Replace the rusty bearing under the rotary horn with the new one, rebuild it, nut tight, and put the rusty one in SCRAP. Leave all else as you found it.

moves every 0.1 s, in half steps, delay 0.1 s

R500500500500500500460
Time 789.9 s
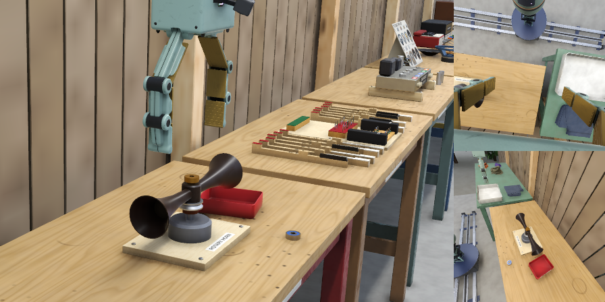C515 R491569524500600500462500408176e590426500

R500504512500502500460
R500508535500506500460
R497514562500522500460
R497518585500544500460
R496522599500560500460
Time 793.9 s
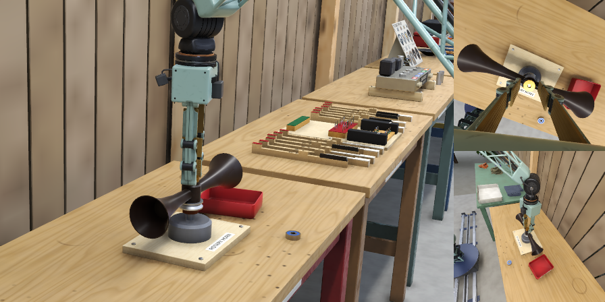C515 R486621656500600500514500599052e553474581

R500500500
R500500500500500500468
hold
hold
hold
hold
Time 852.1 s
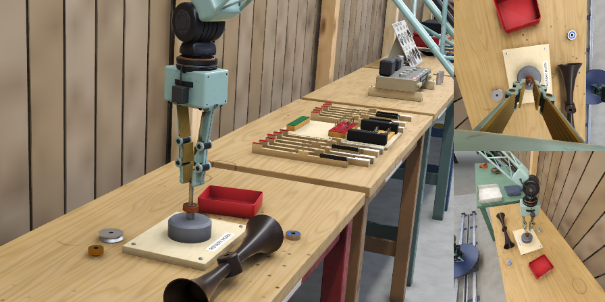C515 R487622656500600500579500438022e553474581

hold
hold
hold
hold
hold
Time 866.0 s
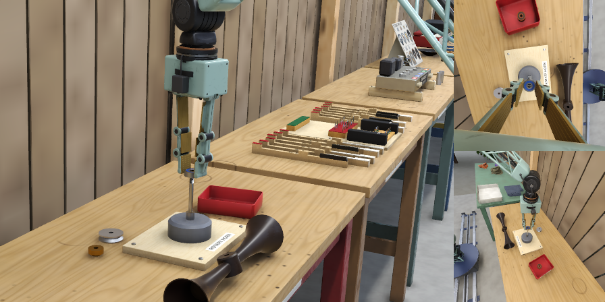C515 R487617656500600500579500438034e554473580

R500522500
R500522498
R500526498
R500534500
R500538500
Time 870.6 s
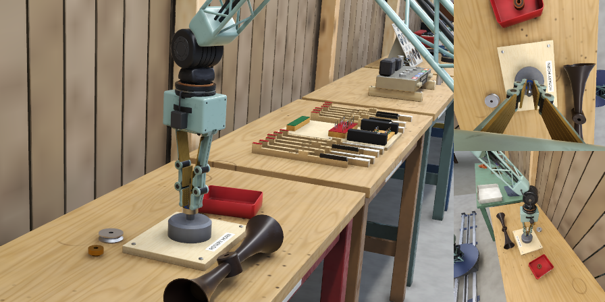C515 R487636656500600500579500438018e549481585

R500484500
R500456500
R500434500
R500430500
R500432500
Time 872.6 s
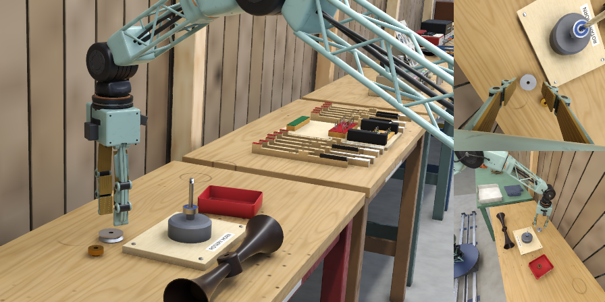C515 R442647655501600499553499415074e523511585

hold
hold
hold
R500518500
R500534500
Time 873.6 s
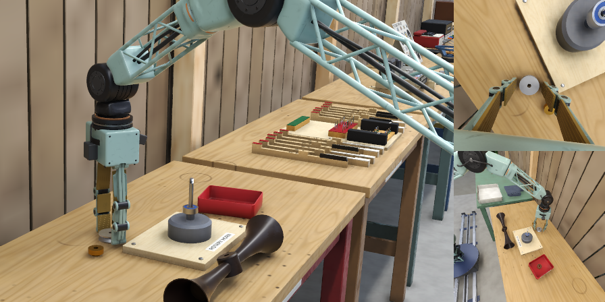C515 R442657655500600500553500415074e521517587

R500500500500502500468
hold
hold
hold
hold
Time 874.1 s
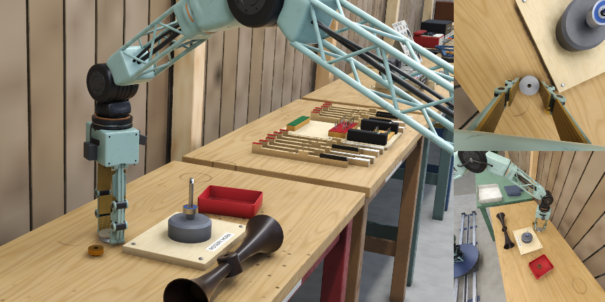C515 R442657655500600500553500415053e521517587

hold
hold
hold
R502480500
R504456499
R514428499
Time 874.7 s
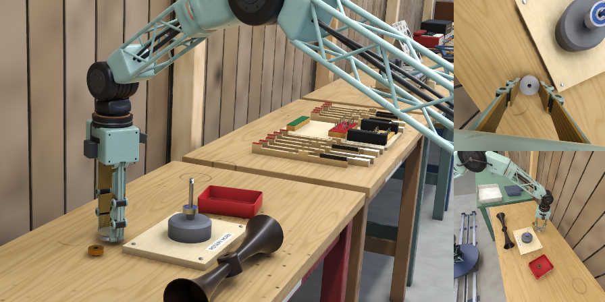C515 R442654655500600500553500415053e521516587

R526414501
R542408502
R555412502
R565418502
R571422503
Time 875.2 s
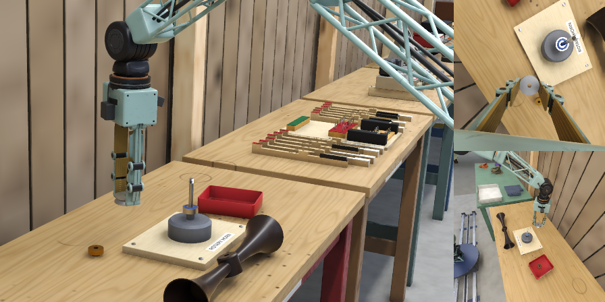C515 R454629655499600501553501415053e533493582

R577428502
R581436502
R587442502
R589452504
R583476503
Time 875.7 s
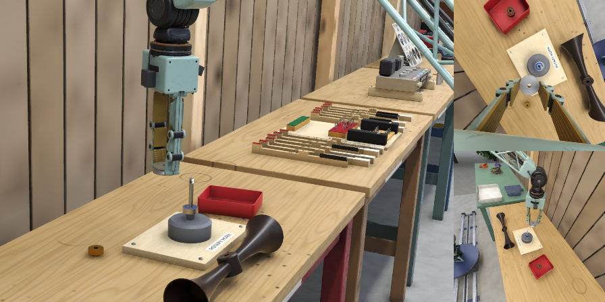C515 R474614655498600501553502415053e547478579

R569498502
R542520502
R518530501
R504524503
hold
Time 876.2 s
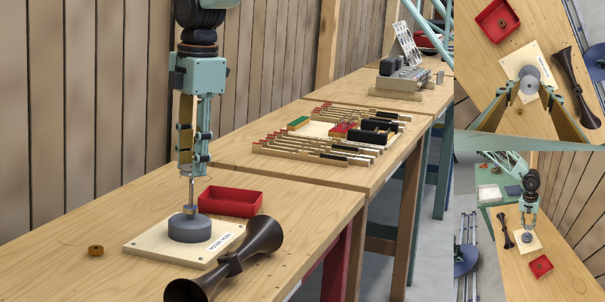C515 R487616656500600500553500415053e555472579

hold
R500500500
hold
hold
R500508500
R500516500
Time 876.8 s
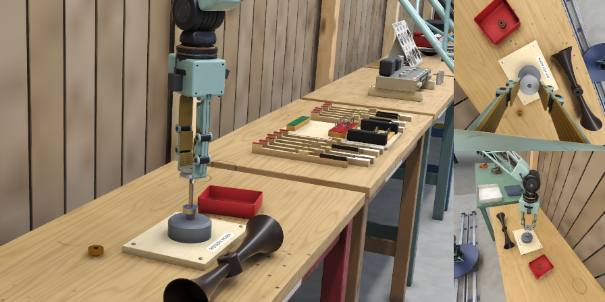C515 R487616656500600500553500415053e554473579

R500524500
R500528498
R500544500
R500556500
R500554500
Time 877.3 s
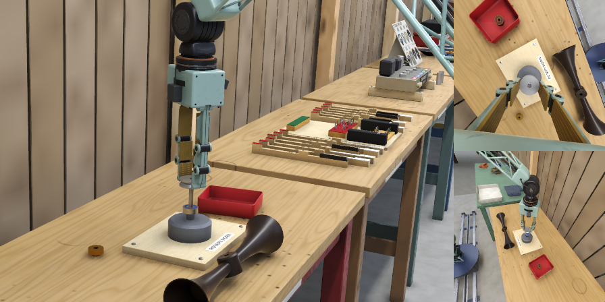C515 R486625656500600500553500415053e551477582

R500540500
R500528500
R500522500
hold
R500504500
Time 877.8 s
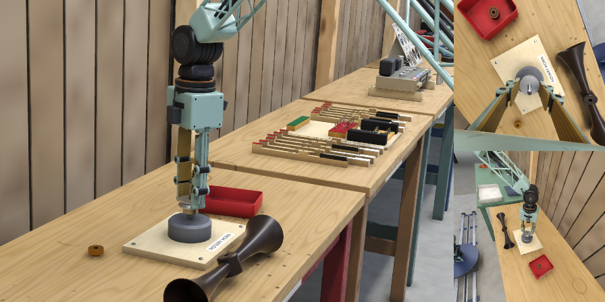C515 R486635656500600500553500415053e550480584

hold
hold
R500502500500500500516
hold
hold
hold
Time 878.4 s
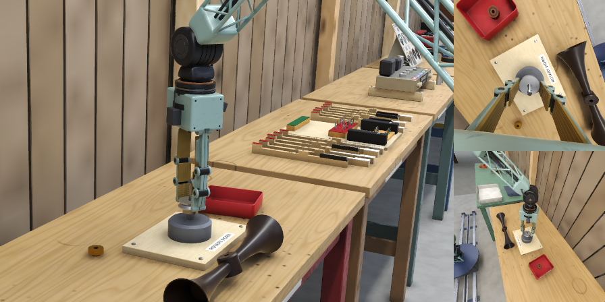C515 R486635656500600500553500415069e549481585

hold
hold
R500490500
R500470500
R500452498
R500442500
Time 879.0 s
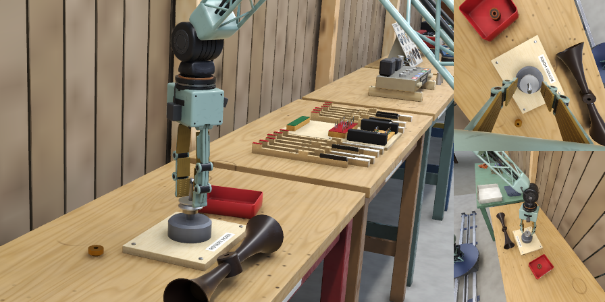C515 R487629656500600500553500415069e551478583

R500440500
R500438500
R501442492498496498493
R506452477496492497500
R512470453491486494500
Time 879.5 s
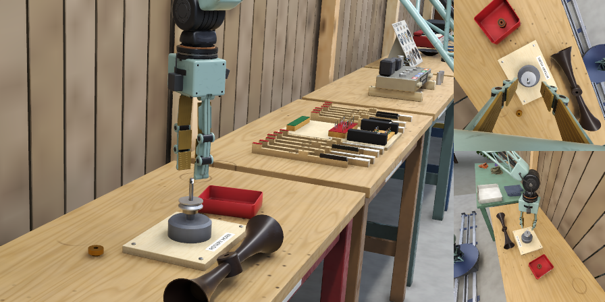C515 R487614654500600499555499417062e555470577

R519490426488478490500
R522516412486472487500
R525528407484472485500
R529536410484472485500
R527544409483470483500
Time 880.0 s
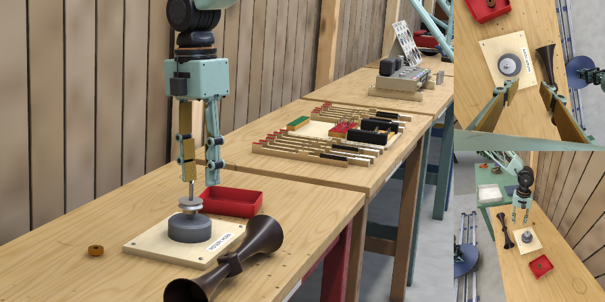C515 R493617631512599490573485433062e552467570

R528550412485470481500
R527556418485470481500
R528558426487472481500
R528562434489472484500
R526558448492478486500
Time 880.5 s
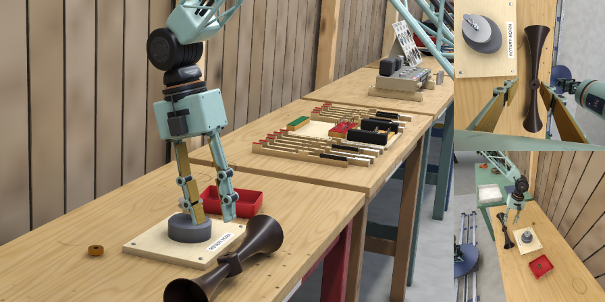C515 R500630612529595485583468455062e544471567

R520544469496488491500
R513528486497496495500
R505512497
R500502500
hold
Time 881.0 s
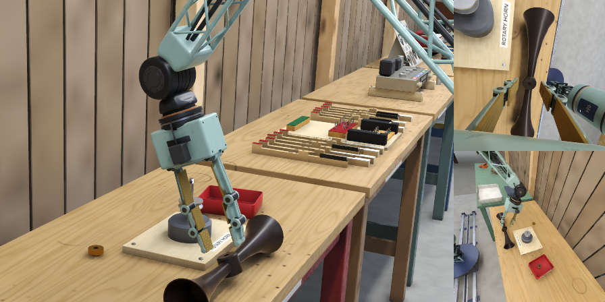C515 R504639606535592485585462463062e538475566

hold
R505514495
R512528492500502500500
R516540491
R518542491
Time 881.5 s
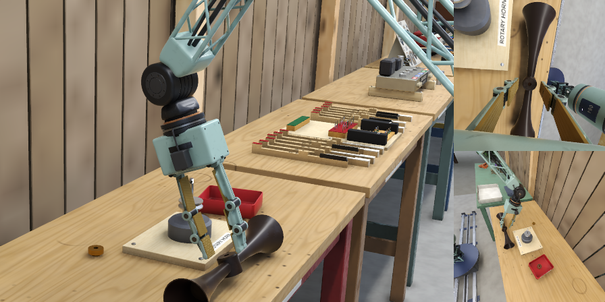C515 R506644604535592485584462462062e537477568

R514536492
R511526496
R507512497
hold
hold
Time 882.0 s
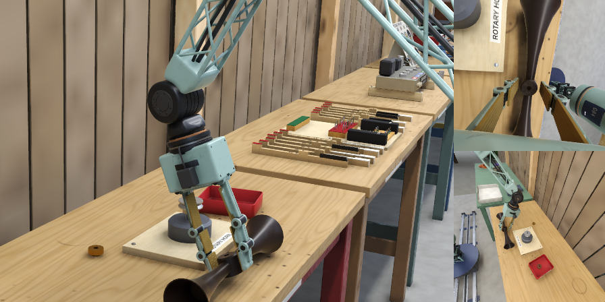C515 R509650603535592485584462462062e536480569

R500500502500500500468
hold
hold
hold
hold
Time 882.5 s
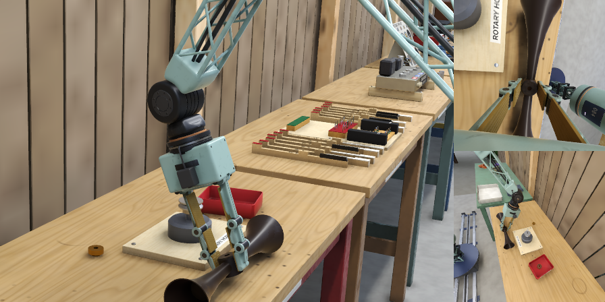C515 R509650603535592485584462462043e536480569

hold
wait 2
R498478502
R494454509502500502500
R489432528503500509500
R481424549506500513500
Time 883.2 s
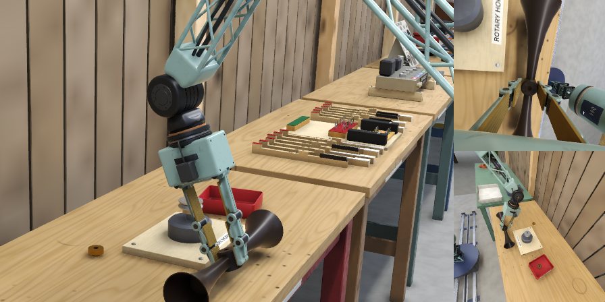C515 R508644605534593486585463462043e540474567

R474422564505500515500
R469426572507500516500
R468434577507500516500
R467438581509500516500
R464442585509498518500
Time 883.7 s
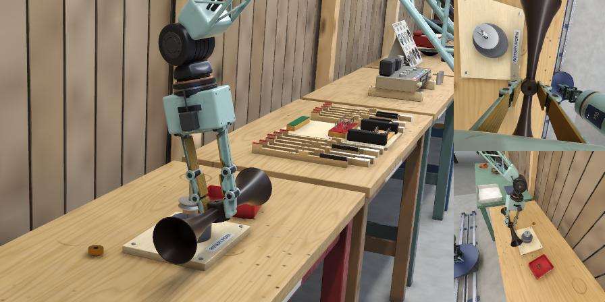C515 R500624623520598490589478461043e551467569

R464446587509498518500
R464454589509500518500
R463462591509500516500
R464478585509500516500
R469498572510500514500
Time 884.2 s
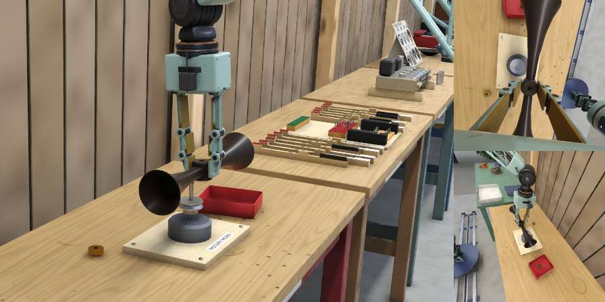C515 R491612645507600496592492461043e555468574

R482518545
R490528521505500505500
R497522506
hold
R500500498
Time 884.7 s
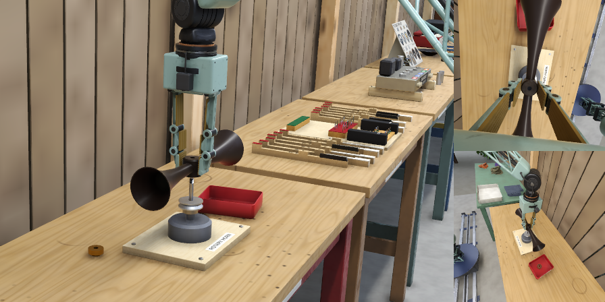C515 R487615656500600500592500460043e554472579

hold
hold
hold
R500508500
R500518500
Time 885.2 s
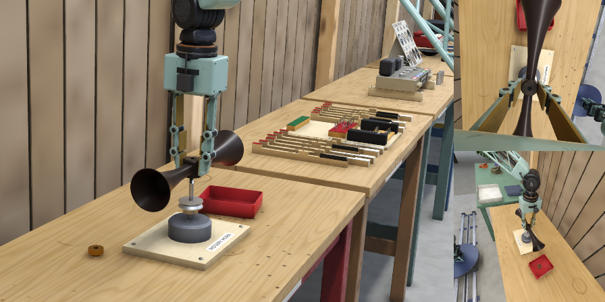C515 R487615656500600500592500460043e554472579

R500528500
R500534500
R500544500
R500546500
R500536500
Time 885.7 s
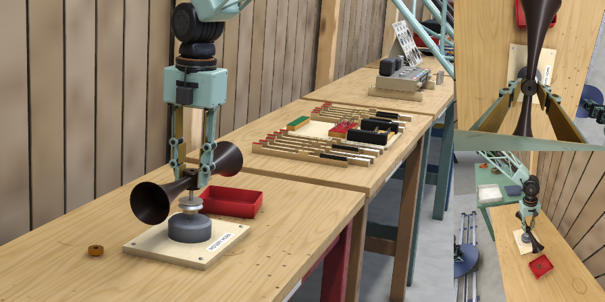C515 R487625656500600500592500460043e552476582

R500526500
R500514500
hold
hold
R500502500500500500514
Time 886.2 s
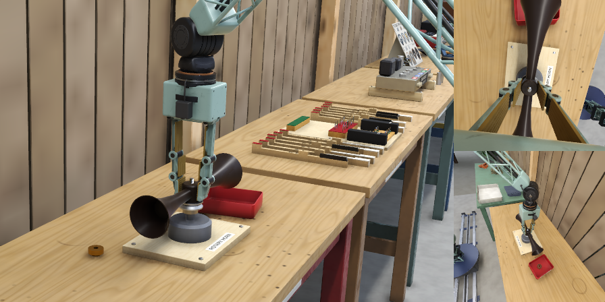C515 R487630656500600500592500460043e551478583

hold
hold
hold
hold
hold
R500490500
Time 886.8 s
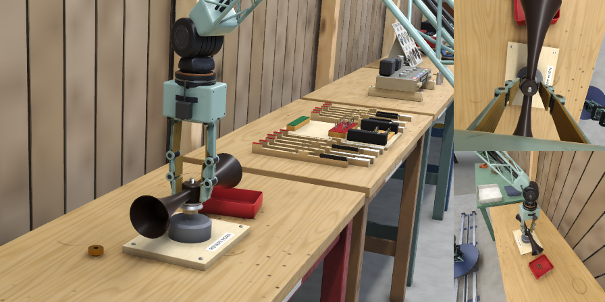C515 R487630656500600500592500460057e551478583

R500470500
R500452500
R500442500
R496442497
R489446492500498500500
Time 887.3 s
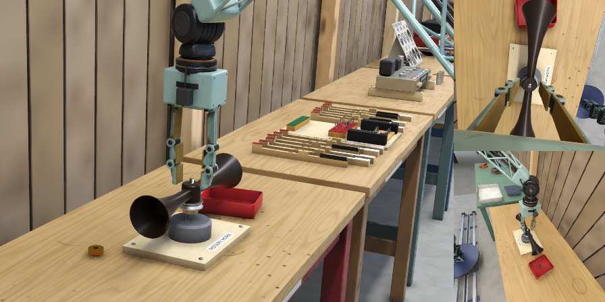C515 R486619656500600500592500460057e554473579

R470464484500496500495
R444484474498492500500
R423506464498488498500
R416526458500488498500
R414538456500488500500
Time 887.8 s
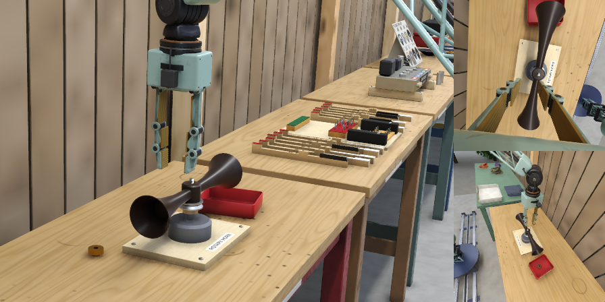C515 R473614649500600500594500467052e545476575

R418544459500486502500
R422552461500486502500
R424556462500486502500
R425564464499486504500
R431568465501486504500
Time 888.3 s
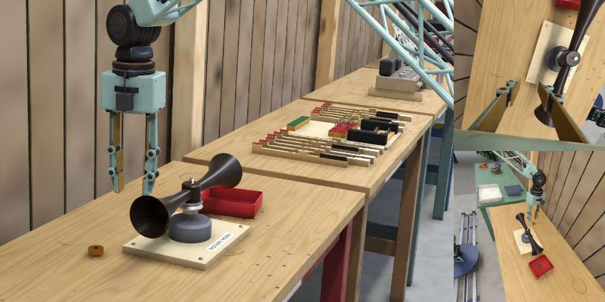C515 R451627638502600500598498479052e529489573

R438570471501488504500
R448576474502488502500
R464570483500490502500
R481554491499494504500
R494534499
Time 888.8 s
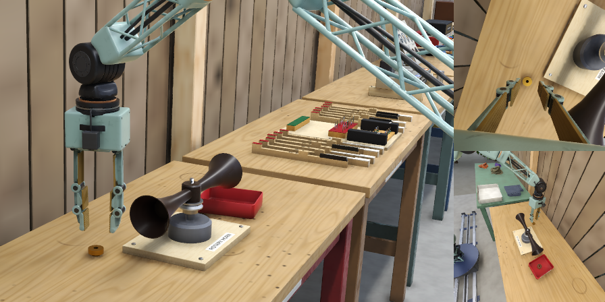C515 R438646631502600500599498490052e518502572

hold
hold
hold
hold
R500518500
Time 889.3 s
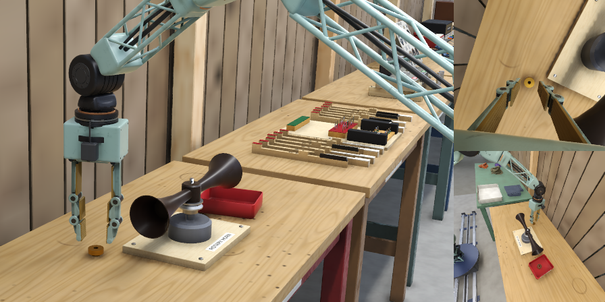C515 R437649631500600500599500490052e519502572

R500534500
R500540500
R502528500
R500512500
hold
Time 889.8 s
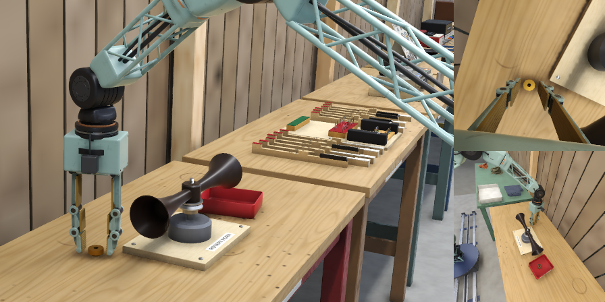C515 R438656631500600500599500490052e517506574

R500500500
R500500500502500500468
hold
R500500500500500500500
hold
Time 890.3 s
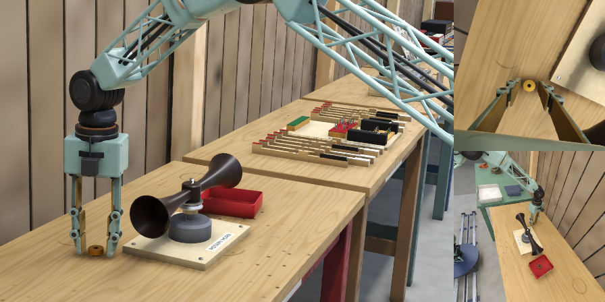C515 R437656631500600500599500490049e517506574

R500500500
hold
hold
hold
R504478501500498500500
R511454504500494500500
